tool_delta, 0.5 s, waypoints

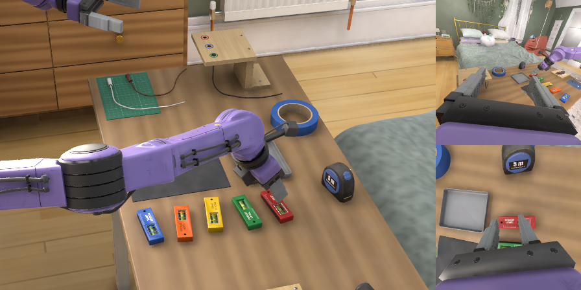R 149 991 1090, 39 88 27, 56 1 -83, 42. L -172 797 1433, 96 10 -28, -28 5 -96, 94. Camera 1038, 2 63 78, 100 -4 0

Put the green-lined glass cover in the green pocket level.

R481366483537492426500 L500500500
